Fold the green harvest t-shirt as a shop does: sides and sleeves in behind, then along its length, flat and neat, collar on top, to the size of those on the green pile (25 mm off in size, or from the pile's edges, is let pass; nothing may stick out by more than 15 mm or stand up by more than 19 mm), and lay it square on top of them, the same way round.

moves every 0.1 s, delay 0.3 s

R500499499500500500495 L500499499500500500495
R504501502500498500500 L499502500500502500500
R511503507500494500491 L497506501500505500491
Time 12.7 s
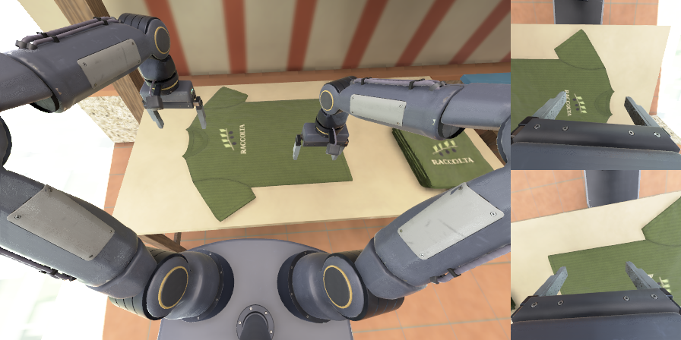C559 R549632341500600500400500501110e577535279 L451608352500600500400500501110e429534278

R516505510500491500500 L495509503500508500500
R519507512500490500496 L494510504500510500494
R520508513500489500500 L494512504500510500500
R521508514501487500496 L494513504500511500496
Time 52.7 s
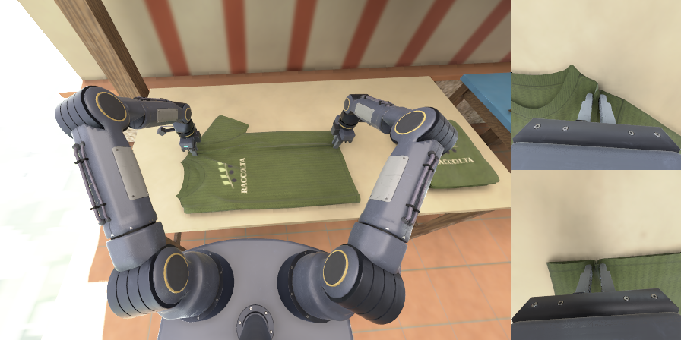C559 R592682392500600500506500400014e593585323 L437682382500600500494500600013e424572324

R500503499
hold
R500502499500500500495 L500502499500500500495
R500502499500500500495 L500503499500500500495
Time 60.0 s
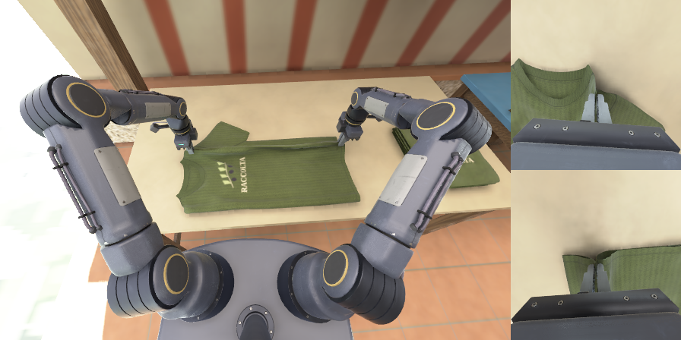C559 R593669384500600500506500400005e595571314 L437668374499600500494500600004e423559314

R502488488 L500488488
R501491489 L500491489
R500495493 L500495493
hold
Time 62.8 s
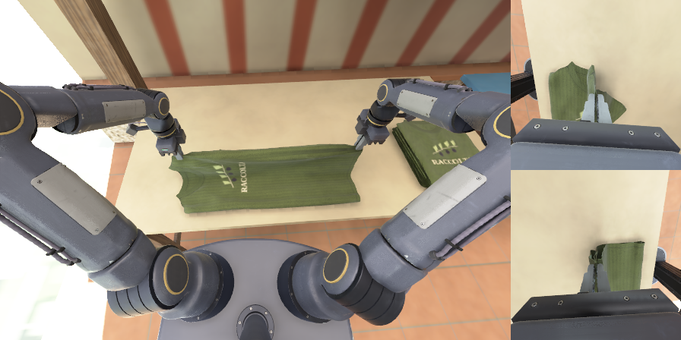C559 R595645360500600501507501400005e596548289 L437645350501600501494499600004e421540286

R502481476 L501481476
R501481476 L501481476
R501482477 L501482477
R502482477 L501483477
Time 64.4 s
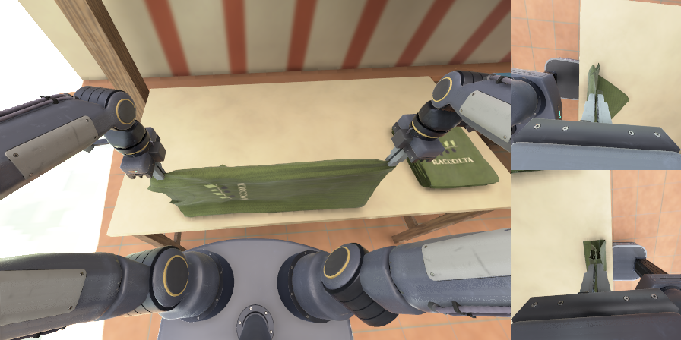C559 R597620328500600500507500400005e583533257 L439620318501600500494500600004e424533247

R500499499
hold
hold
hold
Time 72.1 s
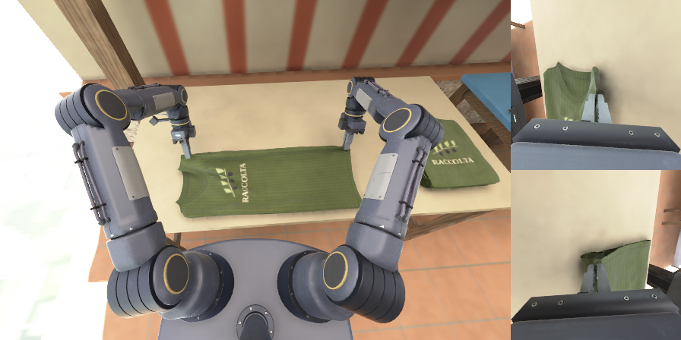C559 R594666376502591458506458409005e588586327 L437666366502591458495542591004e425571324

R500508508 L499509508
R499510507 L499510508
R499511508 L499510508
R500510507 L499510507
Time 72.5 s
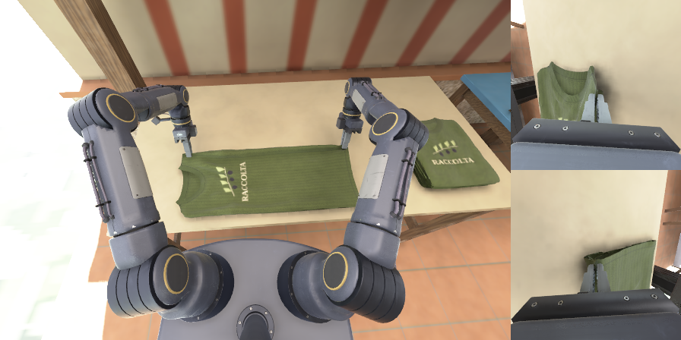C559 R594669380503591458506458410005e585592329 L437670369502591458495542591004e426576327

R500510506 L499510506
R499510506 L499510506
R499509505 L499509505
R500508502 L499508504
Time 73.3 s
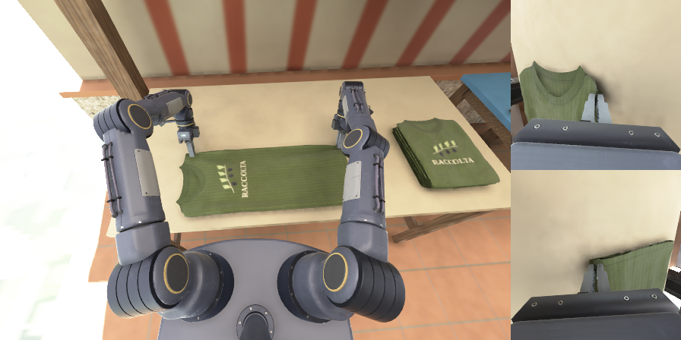C559 R594679386503591458506458410005e576614335 L436679376502591458495542591004e429588332

hold
hold
hold
hold
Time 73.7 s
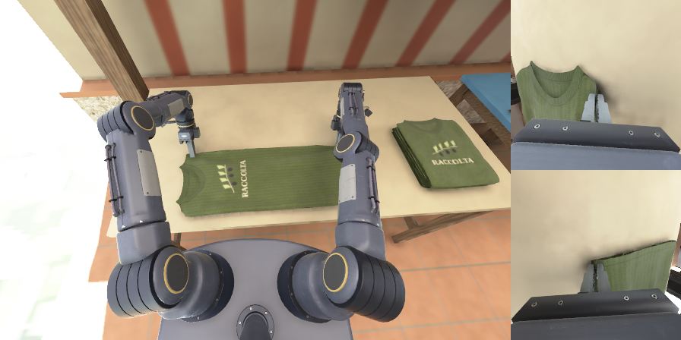C559 R594680387503591458506458410005e574618335 L436680376503591458495542590004e429588332

R500499496
hold
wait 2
R499499497501501500516 L500499499500500500516
R498499497502501500530 L501498499501499500531
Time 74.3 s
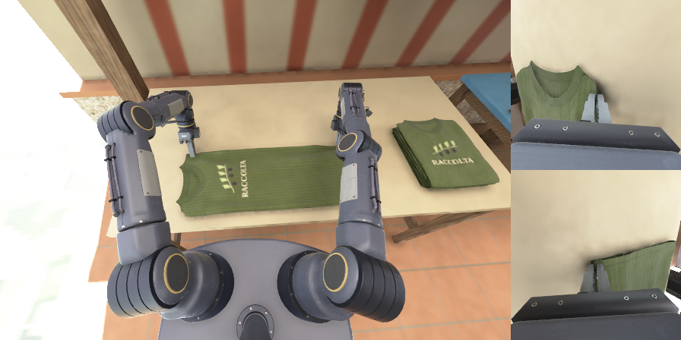C559 R594680387503591458506457410005e575616335 L436680376503591458495542590004e429588332

R498498498502500501500 L501497500502499500500
R498497500503500501540 L501497501503500500540
R498497501504500500528 L501497502504501500533
R498496501504500500500 L501497502504500500500
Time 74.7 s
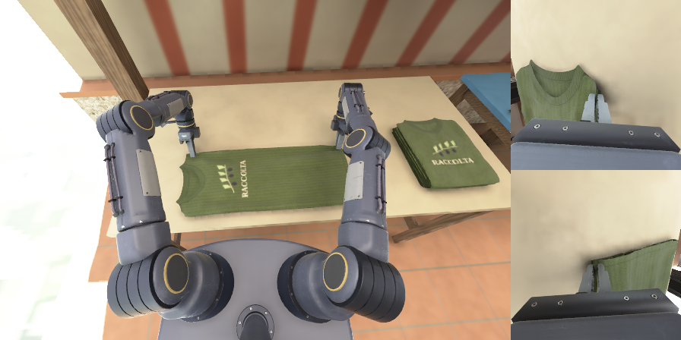C559 R593680387502591459505459409022e579611334 L436680377503591459494541591016e428587332

R498496501503500500500 L501497502503500500500
R499496502503500500500 L500497503503500501500
R500495502504500500500 L500496502504500501500
R500494501505500500500 L500493501505500500500
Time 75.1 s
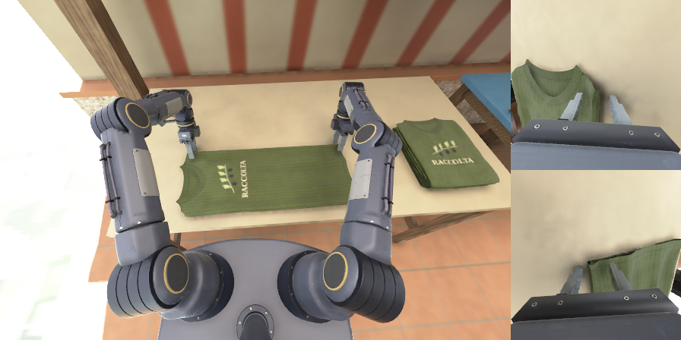C559 R593679388502593464505464407050e581605333 L437679378503593464494537593049e428585331

R500489500507500501500 L500489500507500500500
R500484499509500501500 L499485500509500500500
R500480497510500501500 L500480498510500501500
R499477495511500501500 L500477496511500501500
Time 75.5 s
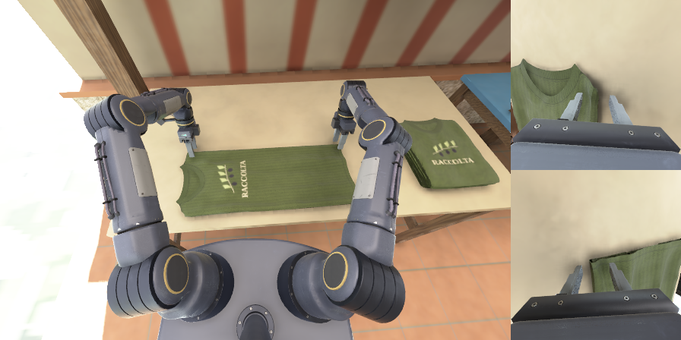C559 R593676389501596471505471404050e586597330 L437676379502596471494529596049e427579328

R499475491512500501500 L502476492511500501500
R497475487511500501500 L504475487511500500500
R495477482510500500500 L507477483510500500500
R494481480509500500500 L508480482509500501500
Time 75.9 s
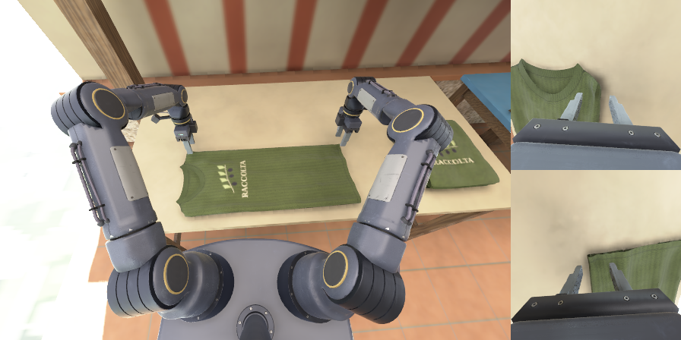C559 R593667387500599488506488401050e593579321 L437667378501599487494513599049e425566320

R495488487 L505488488
R498496495 L502496495502500500500
R499500500500500501500
hold
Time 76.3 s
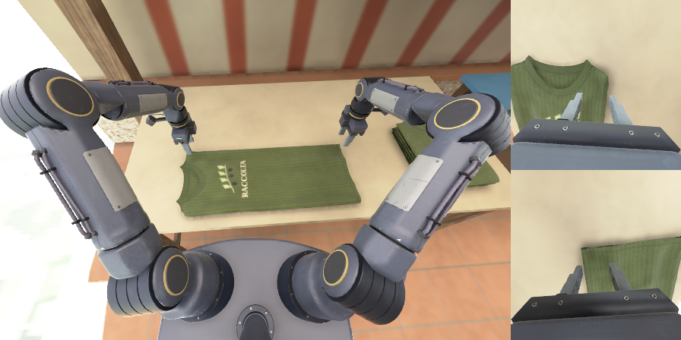C559 R591659381500600500505500400050e596566311 L440658372500600500494500600049e424554310

hold
hold
hold
R500499500 L500499499
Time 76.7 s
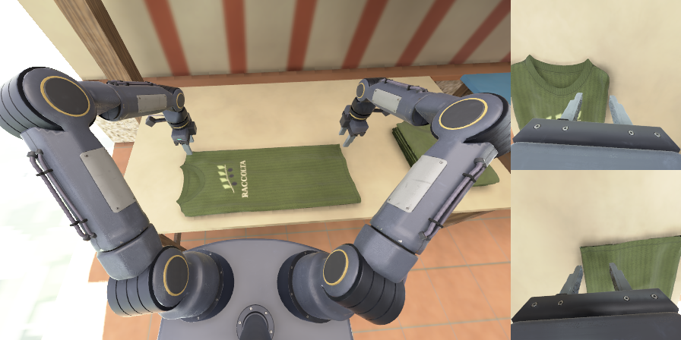C559 R590659381499600500505500400050e597566310 L440659371500600500494500600049e424554310

hold
R500499500
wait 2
R499499499
R493499499500498499510 L506499495500498500510
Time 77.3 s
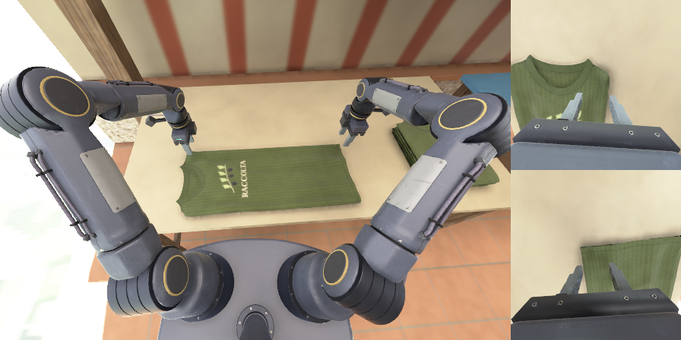C559 R591659381499600500505500400050e597566310 L440659371500600500494500600049e424554310

R482499499500495499500 L516499488500495500500
R472498498500492500500 L525499482500492500500
R468498498500490500500 L530498479500490500500
R465499499500489500500 L533499476500489500500
R462500499500488500500 L535499475500488500500
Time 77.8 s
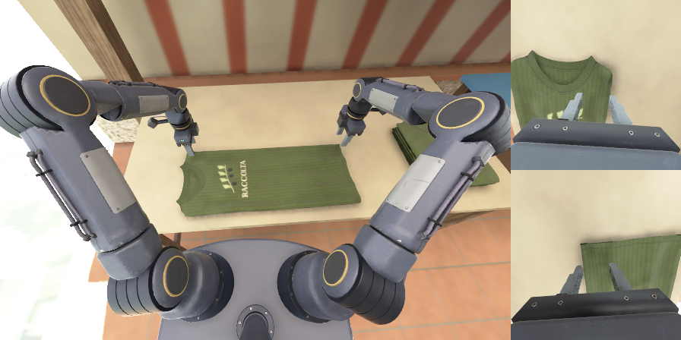C559 R585659381500600500511500401050e594565311 L445659368500600500489500599049e427551308

R461500498501487500500 L536499475500488500500
R460500498500487500500 L537500474500487500500
R460500498500486500500 L537500474500486499500
R460501498500485500500 L537501475500485499500
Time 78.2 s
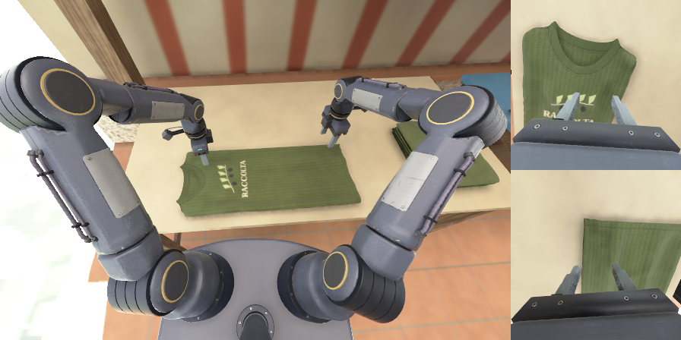C559 R569659381500600500528500404060e589564314 L460658358500600500471500596059e435546305

R461501497500485500500 L537502475500484500500
R462502497500484500500 L537502476500484500500
R462503497500483500500 L536503476499484500500
R463504497500483500500 L533503478499483500500
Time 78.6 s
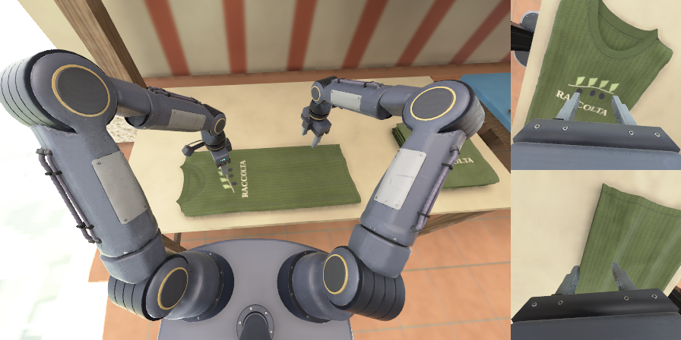C559 R554659381500600500546500411060e584565317 L474659348500600500454500589059e442544304

R465504498500483501500 L531504479500483500500
R468504497500483501500 L530505480500483499500
R471505497500483500500 L528505482500483499500
R474506497501484500500 L524506485500483500500
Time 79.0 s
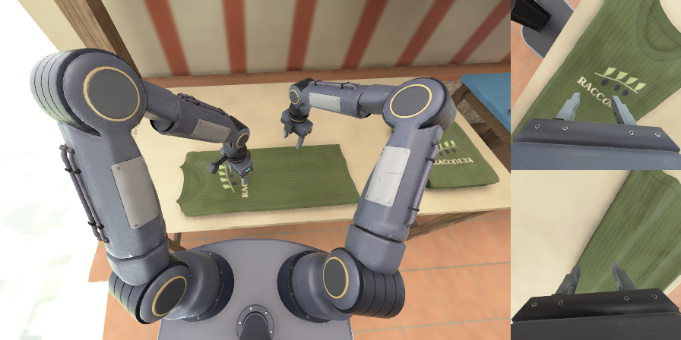C559 R536661380501600500569499428060e575568323 L491660337500600500431500572059e457542302

R477507497501484500500 L521507487500484500500
R479507496500484500500 L520507488500484500500
R481507496500484500500 L517507490500484500500
R484507497500484500500 L515508491500484500500
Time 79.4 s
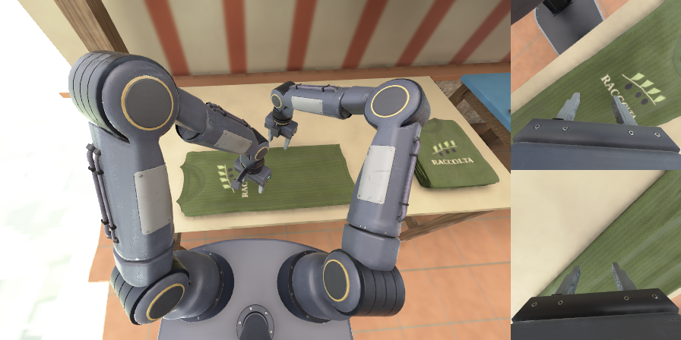C559 R525663379500600500583500445060e570570325 L502663331500600500416500555059e465542301

R487508497500485500500 L512508493500485499500
R489508496500485500500 L510508495500485499500
R491508496500486500500 L507508496500486500500
R493508497500487500500 L506508498500487500500
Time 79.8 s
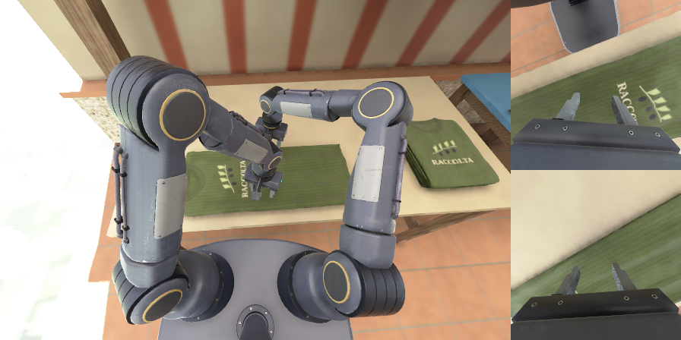C559 R516667378500600500595499470060e565574329 L510667326500600500405500530059e477544299

R495508497501488500500 L505508499501488500500
R496508497501489500500 L503508499500489500500
R498507497500490500500 L501507499500490500500
R499506497500491500500 L500506500500491500500
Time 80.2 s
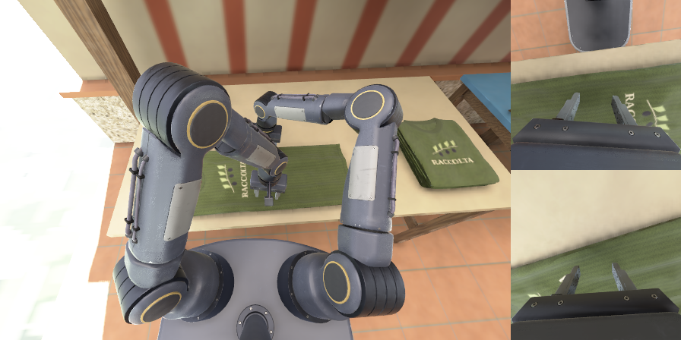C559 R512671377501600500600499490060e564577330 L514671326500600500400500509059e483546298

R499504497500494500500 L500504500500494500500
R499501498500497500500
hold
R500499499
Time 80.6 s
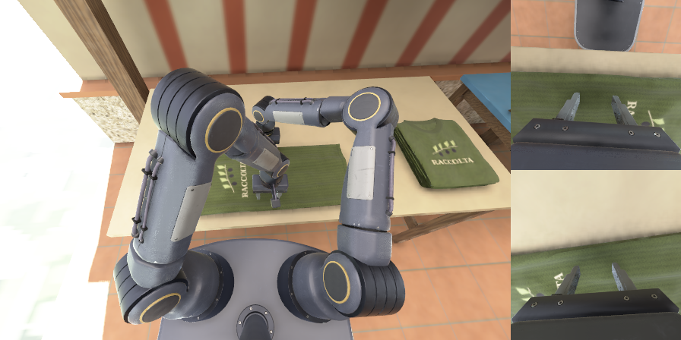C559 R511674376501600500600499505060e564579331 L514674326500600500400500495059e485548299

hold
R500501499 L500501499
R500504500 L500504499
R500507500 L499508499
R500509499 L499510499
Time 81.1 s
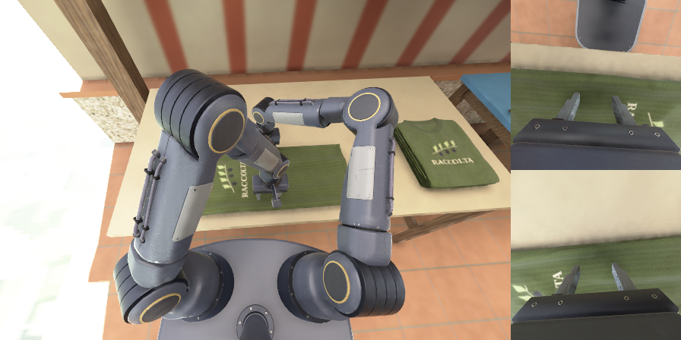C559 R511675375501600500600499506060e564579331 L514674326500600500400500494059e486548299

R500509499 L500510499
R500507499 L500508500
R500505499500500501500 L500505500501500499500
hold
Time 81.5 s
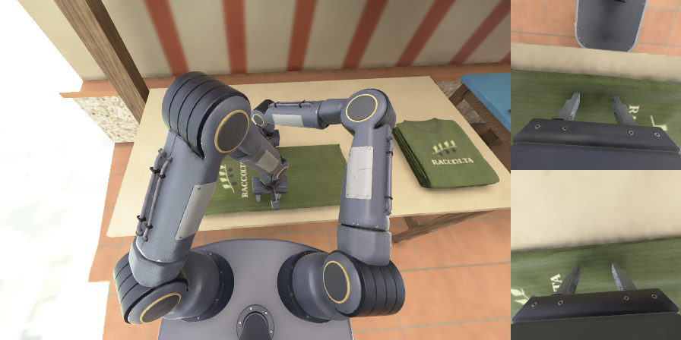C559 R511678376500600500600500506060e564580332 L514677326500600500400500494059e487550300

hold
hold
hold
L499500499
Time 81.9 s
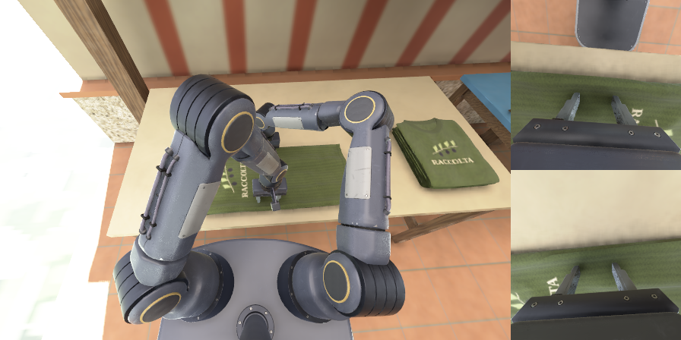C559 R511680376500600500600500506060e564582332 L514680326501600500400501494059e488551301

R499501500 L499501499
R499503500 L500502499
R500503499 L500503499
R500503499 L500503499
R500503499 L499503499
R500503499 L499502499
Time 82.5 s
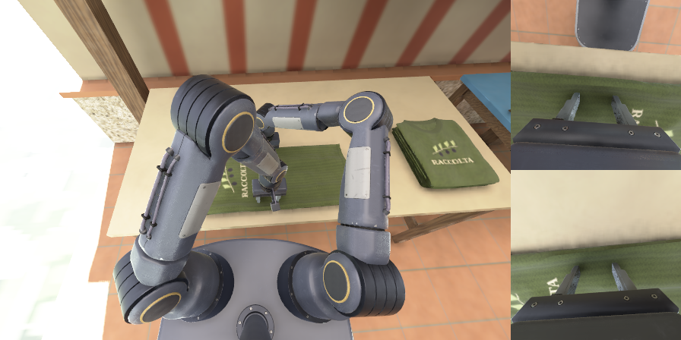C559 R511681376500600500600500506060e564582333 L514681326501600500400501494059e489552302

L499502499
R500503499 L500502499
hold
L499502499
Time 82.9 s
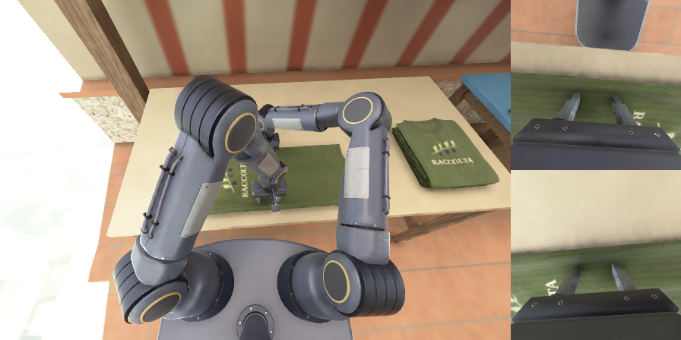C559 R511682376500600500600500506060e563583333 L514682326501600500400501494059e489553303

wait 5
R500502498
hold
hold
R500502499500500500490 L499502499500500500490
R500503499500500500490 L499502499500500500490
R500503499500500500490 L499502499500500500490
hold
L500502499500500500504
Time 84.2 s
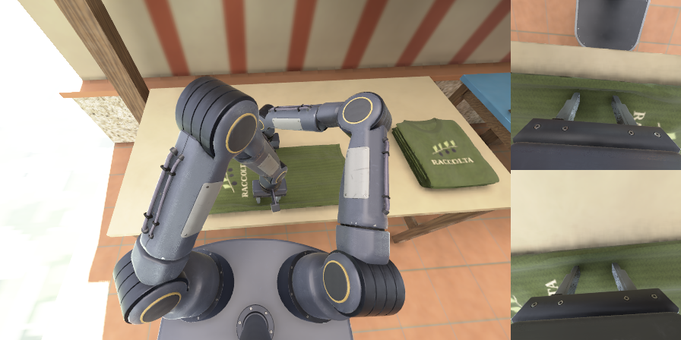C559 R511682376500600500600500506060e563583333 L514682326500600500400500494059e489553303

R500503498499500500504
R500503498499500500496 L500502499500500500497
hold
hold
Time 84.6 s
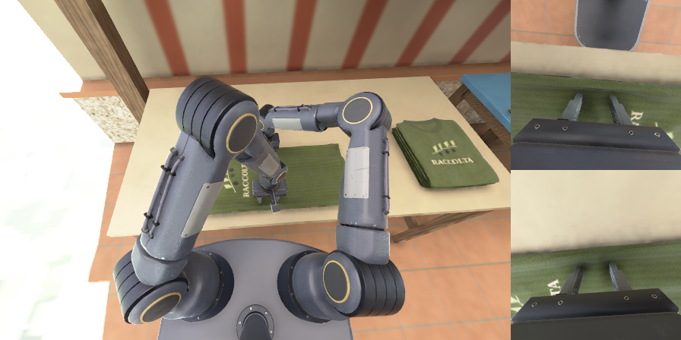C559 R511682376500600500600500506050e563583333 L514682326500600500400500494050e490553303

R500502498500500500490 L499502499
R500503498500500500490
R500503499500500500504
R500503499500500500496 L499502499500500500492
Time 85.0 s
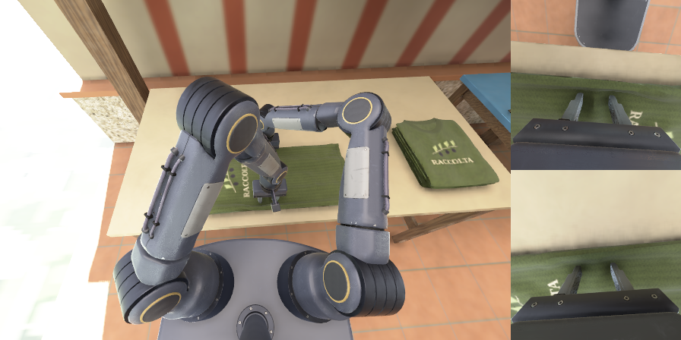C559 R511682376500600500600500506048e563583333 L515682326500600500400500494047e490553303

hold
hold
hold
R500502498
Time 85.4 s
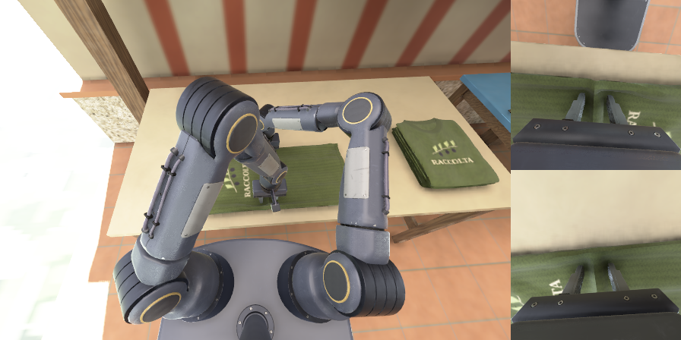C559 R511682376500600500600500506046e563583333 L514682326500600500400500494040e490553303

hold
R500503498500500500492 L499502499500500500494
hold
hold
R500503499499500500503
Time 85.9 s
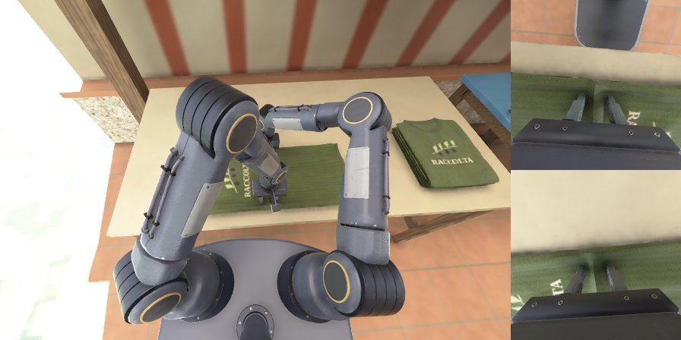C559 R511682376500600500600500506034e563583333 L514682326500600500400500494040e490553303

hold
hold
R499503498500500500495 L500502499500500500493
R500503498500500500490
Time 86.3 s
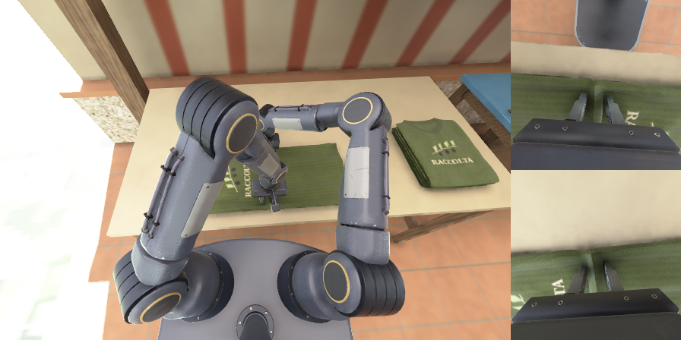C559 R511682376500600500600500506033e563583333 L514682326500600500400500494034e490553303

R500503499500500499490
L499503499
R500503498500500500504
L499502499
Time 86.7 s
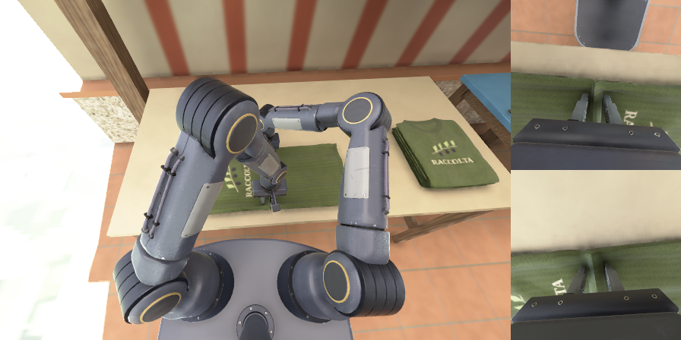C559 R511682376500600500600500506028e563583333 L514682326500600500400500494028e490553303

R500503499500500500490 L499502499500500500494
R500503498500500500490
R500503498500500500490
R500503499500500500496
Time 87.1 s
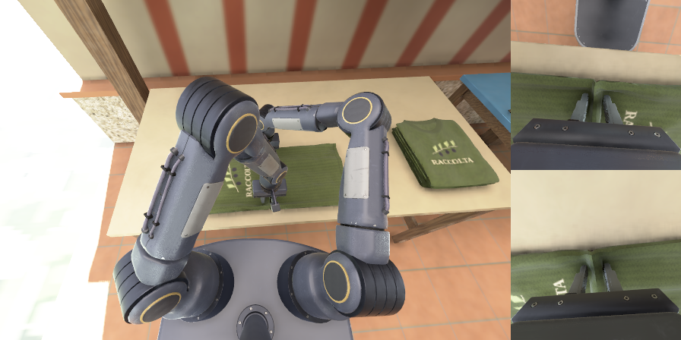C559 R511682376500600500600500506030e563583333 L514682326500600500400500494028e490553303

R500503499499500500495 L499502499500500500492
hold
L499503499
R500500499 L500499499
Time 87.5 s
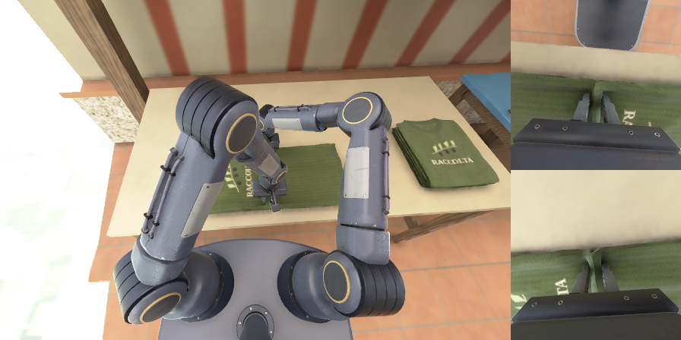C559 R511682376500600500600500506023e563583333 L514682326501600501400501494016e489552303

hold
hold
L499500499500500500503
hold
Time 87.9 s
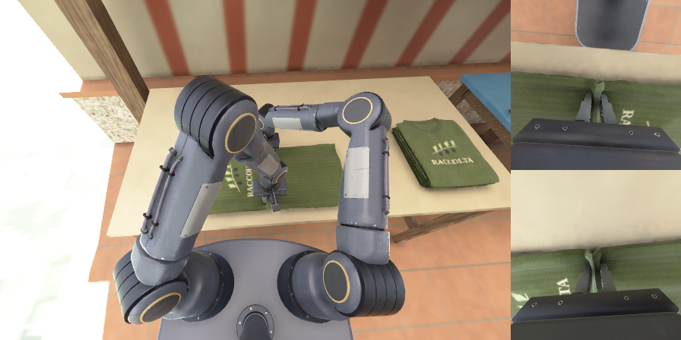C559 R511682376500600499600500506017e563583333 L515682326500600500400501494015e489552302

hold
hold
L500501499
R500502499 L500502499
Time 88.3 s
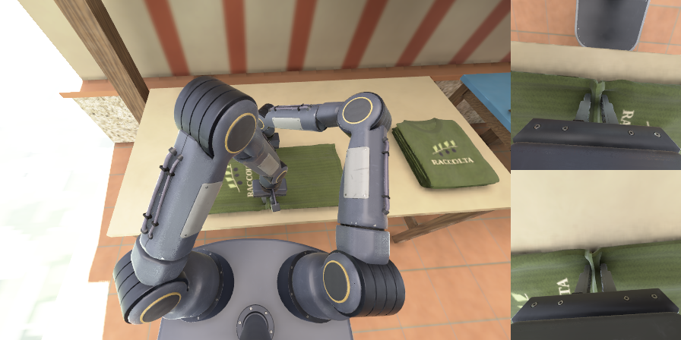C559 R511682376500600500600500506017e563583333 L514682326500600500400501494018e489552302

hold
R500502499500500500492 L499501500500500500491
R500503499500500500492 L499502500500500500491
R500503499500500500492 L500502499500500500491
R500502499500500500495
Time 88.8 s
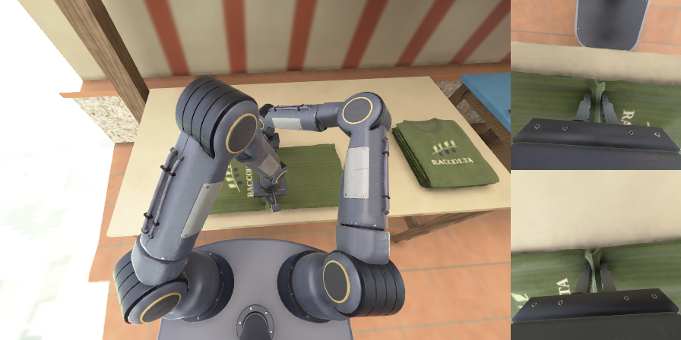C559 R511682376500600500600500506017e563583333 L514682326500600500400500494018e490553302

R500502499500500500495
R500503499500500500495 L499502499500500500495
L499502499500500500495
hold
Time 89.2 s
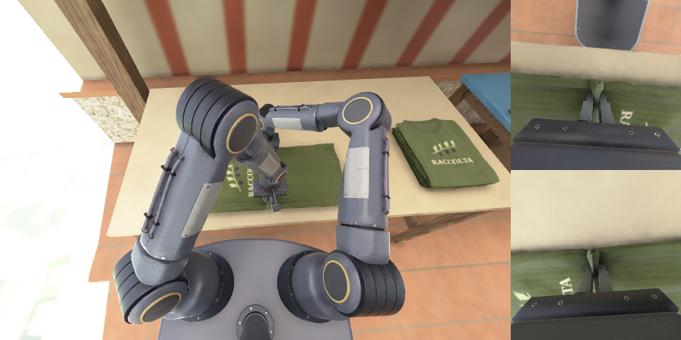C559 R511682376499600500600501506009e563583333 L515682326500600500400500494010e490553303

hold
R500502499
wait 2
R500498499 L499497499
R500493499 L499492499
R500487499 L499488499
R500483499 L499484499
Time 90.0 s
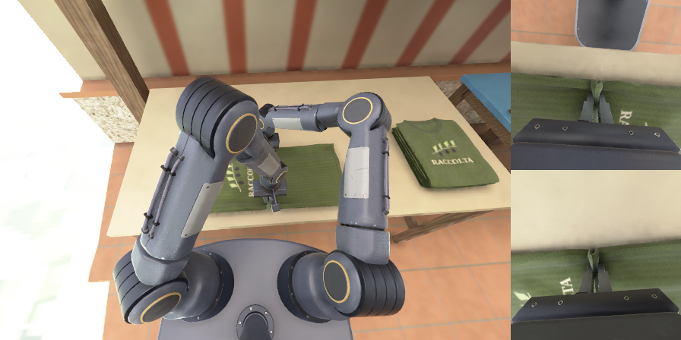C559 R511682376499600500600501506007e563583333 L515682326500600500400500494008e490553303

R500481499 L500481499
R499480499500500499500 L500479499
R499479499 L499478499
R499477499 L499478499
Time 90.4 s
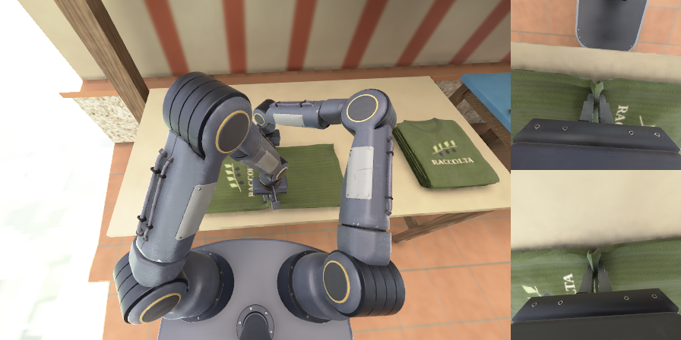C559 R511676376499600500600501506007e564580332 L514676326500600500400500494008e487549300

R499476499 L500477499
R500475498 L500475498
R500476499 L499476498
R500476499 L499476499
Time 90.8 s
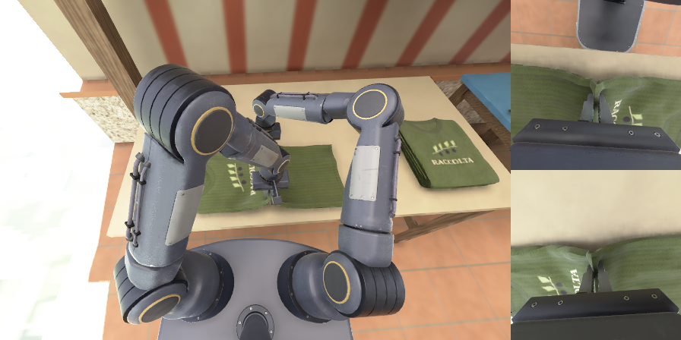C559 R511665376500600500600500506007e565574329 L514665326500600500400500494008e481543294

R499476499 L500477499
R500476500 L500476499
R500478499 L499478499
R499479499 L499479499
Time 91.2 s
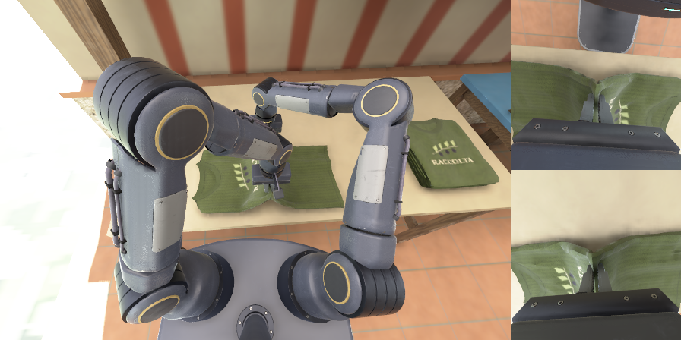C559 R511655376500600500600500506007e565569326 L514655326500600500400500494008e475538289

R499481499501499499500 L500481499
R500484499 L500484499
R500486499500500500500 L500487499
R500489499 L500489499
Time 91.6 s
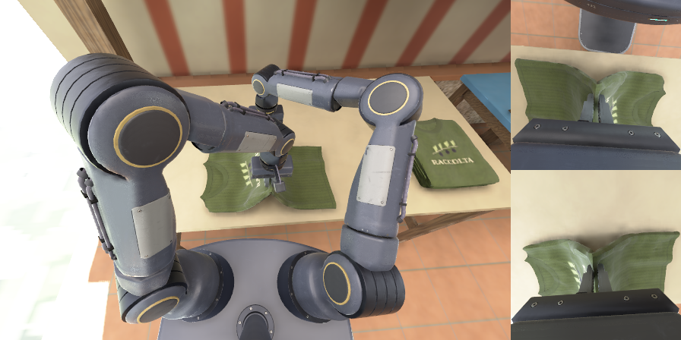C559 R511646376501600500600499506007e565565324 L514646326500600500400500494008e471535285

R500493499 L499493498
hold
hold
hold
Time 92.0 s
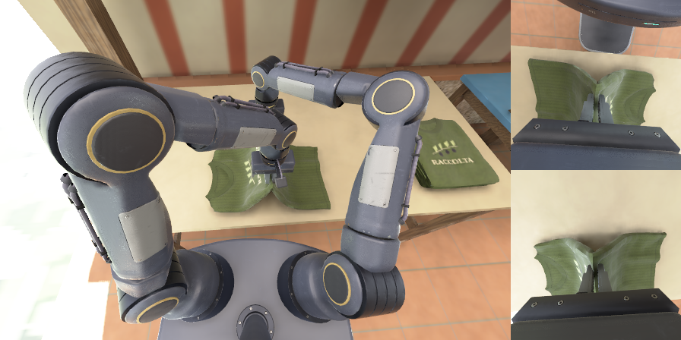C559 R511641376500600500600500506007e566564322 L514641325500600500400500494008e468534283

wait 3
R499496499 L500496499
R499492499 L500492499
R499488499 L500489499
R500487499 L500487499
R500486499 L500486500
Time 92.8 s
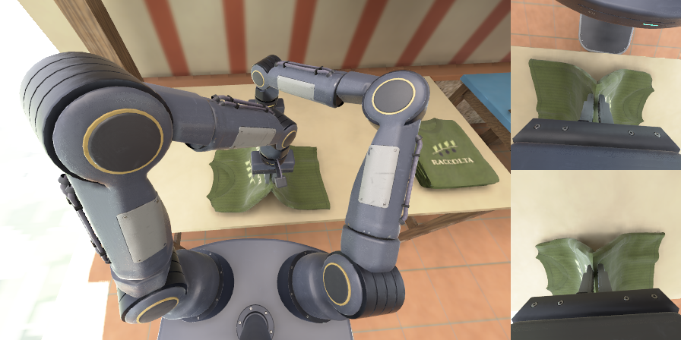C559 R511640376500600500600500506007e565563322 L514640325500600500400500494008e468534283

R500485499 L500485499
R499483499 L500483499
R499481499 L500482499
R500481499 L500481499
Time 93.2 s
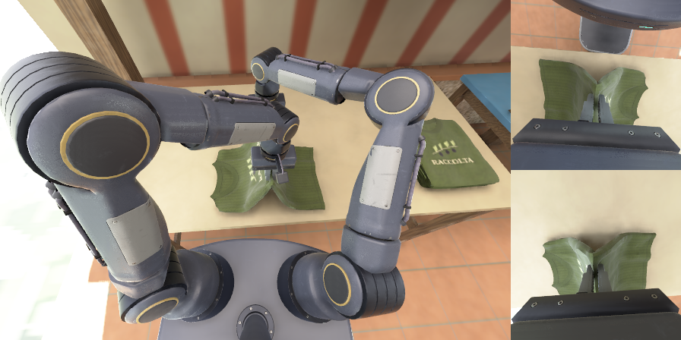C559 R511636376500600500600500506007e565562321 L514635326500600500400500494008e466533281

R500481499 L500480499
R500480499 L500480499
R500478499 L500479499500499500500
R499478499 L500479499
